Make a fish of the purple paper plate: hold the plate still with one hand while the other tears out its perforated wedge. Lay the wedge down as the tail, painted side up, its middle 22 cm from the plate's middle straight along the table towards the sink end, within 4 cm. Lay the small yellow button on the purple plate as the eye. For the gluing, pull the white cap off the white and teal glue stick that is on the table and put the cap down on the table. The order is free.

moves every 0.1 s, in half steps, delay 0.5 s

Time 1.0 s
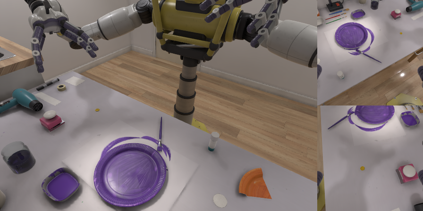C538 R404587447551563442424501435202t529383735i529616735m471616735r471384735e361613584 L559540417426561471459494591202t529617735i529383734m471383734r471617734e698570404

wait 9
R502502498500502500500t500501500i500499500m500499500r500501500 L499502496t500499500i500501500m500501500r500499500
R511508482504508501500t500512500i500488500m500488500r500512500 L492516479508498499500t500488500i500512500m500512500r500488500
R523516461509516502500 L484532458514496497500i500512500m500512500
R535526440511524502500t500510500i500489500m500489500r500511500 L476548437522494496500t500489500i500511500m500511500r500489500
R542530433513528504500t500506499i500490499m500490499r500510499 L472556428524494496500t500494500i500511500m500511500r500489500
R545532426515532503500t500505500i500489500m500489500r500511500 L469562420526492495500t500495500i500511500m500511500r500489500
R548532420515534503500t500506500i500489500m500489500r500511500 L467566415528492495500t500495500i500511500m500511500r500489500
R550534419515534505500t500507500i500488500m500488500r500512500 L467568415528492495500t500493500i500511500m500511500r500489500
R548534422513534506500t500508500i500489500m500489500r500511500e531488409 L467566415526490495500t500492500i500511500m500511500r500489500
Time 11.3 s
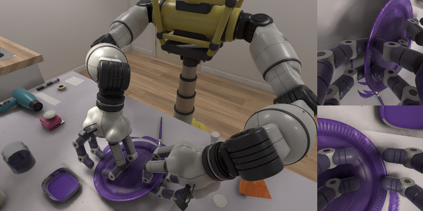C538 R454648352483594472411497546040t529467711i529533710m471532710r471467710e436593486 L501641338443577530432436535000t529516735i529491735m471489735r471513735e631606391

Rm500510506 L509498492
Rm500509506 L513498491
L517498491
Rm500507505 L517498491
R496520499m500506505r500497501 L518496488
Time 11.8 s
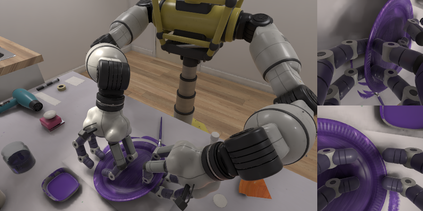C538 R454648352483594472411498546040t529467711i529533710m471534711r471467711e436593486 L501641338443577530432436535000t529514734i529493734m471491734r471513734e631606391

Rm500494497r500497503 L518490488
R498514500m500491495 L520484488
R500516498m500491495r500498503 L520486488
R498516498 L513490493
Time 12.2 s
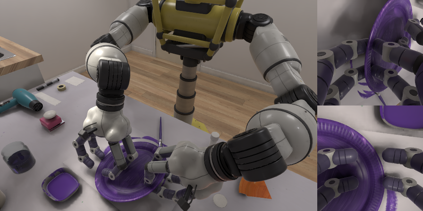C538 R455648352483595472411498546040t529467710i529533710m471536711r471465712e437593486 L502641337443577530432436535000t529514734i529493734m471491734r471513734e632605391

R498516500m500498499r500498503 L506496497
hold
R496518501r500499503
Rr500500503
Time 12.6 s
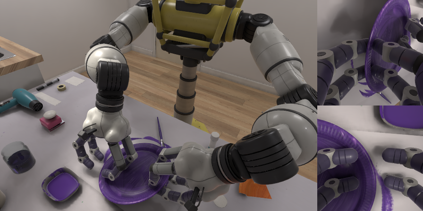C538 R454649352484594471411499546040t529467710i529533710m471537713r471465711e435594487 L506639335443577529432436535000t529514734i529493734m471491734r471513734e634604391

R494518501 L500502498
R491518504r500500503 L498502500
R487518507 L494504503
R481518508r500501503 L491506504
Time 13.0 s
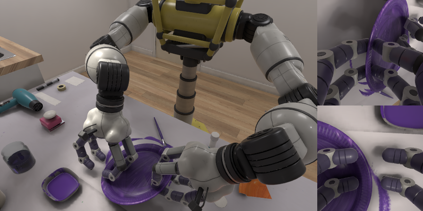C538 R454650352484594471411499546040t529468711i529533710m471533711r471465711e435594487 L507638334443577530432436535000t529514734i529493734m471491734r471513734e635604391

R478518510 L485510505
R474518511r500503503 L483512507
R472518512 L483512507
R474518511r500503503 L487510507
R477520508 L489510504
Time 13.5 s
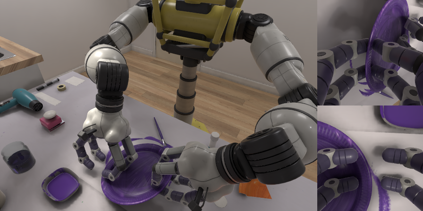C538 R454650352484594471411500546040t529468711i529533710m471533711r471464711e435594487 L507638334443577529432436535000t529514734i529493734m471491734r471513734e635604391

R481520508r500504502 L492508501
R485520505 L496504501
Rr500505502
hold
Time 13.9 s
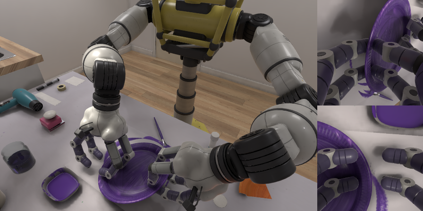C538 R451650354484594471411499547040t529468711i529533710m471533711r471465711e431595489 L504640336443577530432436535000t529514734i529493734m471491734r471512734e633605391

hold
Rr500505502
Rr500506502
L500502498
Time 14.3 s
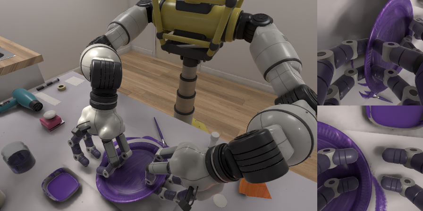C538 R449650355484594471411500546040t529468711i529533710m471533711r471465711e429596490 L503641337443577530432436535000t529514734i529493734m471491734r471512734e632605391

L499502496
Rr500506502
Rr500506502
Rr500507502
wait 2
R487524505
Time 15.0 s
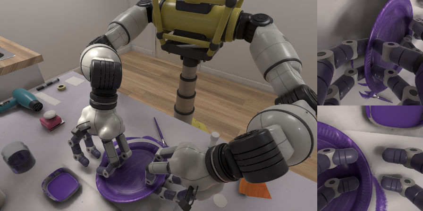C538 R449650355484594471412500547040t529468711i529533710m471533711r471466711e430596490 L503641337443577530432436535000t529514734i529493734m471491734r471512734e632605391

R487528505
R486530503r500507501
R486532503 L500502498
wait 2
Rr500505503
hold
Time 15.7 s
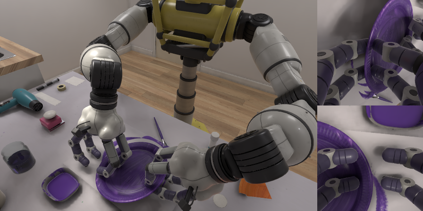C538 R449650355485594471412500547040t529468711i529533710m471533711r471466710e430596490 L502641336443577530432436535000t529514734i529493734m471491734r471512734e632605391

L502500498t500481492i500524488m500526487r500474488
Rr500505504 L505500495t500480491i500525487m500527486r500473487
L509500494
Rr500505504 L513500491m500527486
Rr500505504 L514498489
R485528505r500504504 L511498492
L507500495
R485528505 L509500494
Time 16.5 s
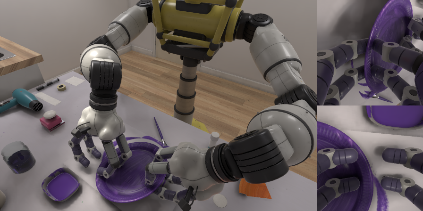C538 R449650354485595471412500547040t529468711i529533710m471533711r471467709e430596489 L503641336443577530432436535000t529514734i529493733m471492734r471512734e632605391

Rr500503504 L507500495
hold
hold
hold
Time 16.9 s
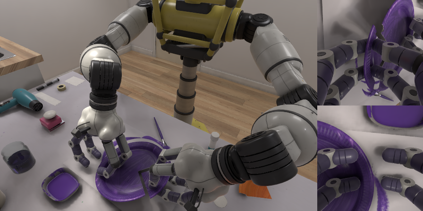C538 R449650354485595471412501547040t529468711i529533710m471533711r471468710e430596489 L506640335443576529432436535000t529513734i529493734m471491734r471512734e634605391

Rr500502504
R487528505
R488520502
R492512501
R496504499499498506500r500502504 L498502500
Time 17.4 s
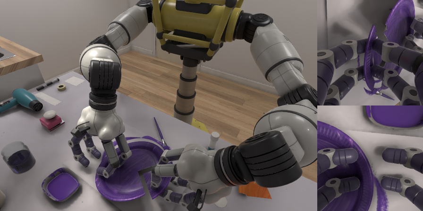C538 R449650355485595471412501547040t529468711i529533710m471533711r471468710e430596489 L507640334443576530432436535000t529513734i529493734m471491734r471512734e635605391

R497496496499500504500
R497484496
R500468498r500500501 L500498500
R500446502r500499498 L500480500
R499432506r500498497e499472496 L494462503
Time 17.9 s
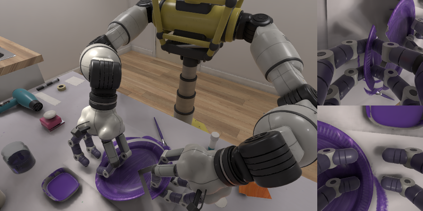C538 R449650355485595472412500547040t529468711i529533710m471533711r471468712e430595489 L507640334443577530432436535000t529513734i529493734m471491734r471512734e634605391

R492422524500498500500r500498497 L474452515
R487424547502496500500 L449456532498502498500
R473448574502494500500 L424474549
R469478591504492499500 L411492558497504496500
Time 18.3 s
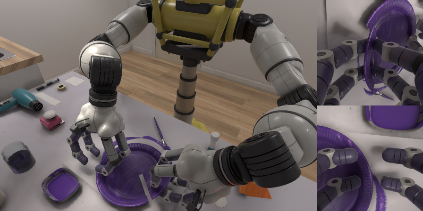C538 R449645354484594471412499547040t529468711i529533710m471533711r471469714e430593489 L506640334443576530432436535000t529513734i529493734m471491734r471512734e634605391

R465496602504492499500 L402506561
R465500602506492497500t500505500i500495500m500495500r500505500e408516564 L400504562500502498500
R466500602506492497500e405486567 L404502561500502498500
R466502600507492497500m500495500r500505500e408472571 L405502559
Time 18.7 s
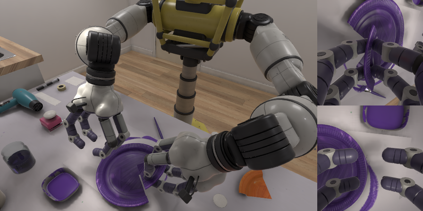C538 R448629361483594470411499545040t529468711i529533710m471533711r471467711e425588490 L500631339443577529432436536000t529513734i529493734m471491734r471512734e632601390

R465502602507492497500t500498500i500499500m500499500r500501500e412468574 L404504561500502498500
R465502604509492496500t500503498i500493497m500493497r500507497e419474577 L404506561
R465502602507492497500t500502500i500498500m500499500r500502500e432488572 L406502561498502498500
R468504598507492497500t500504498i500493497m500493497r500508497 L409504558
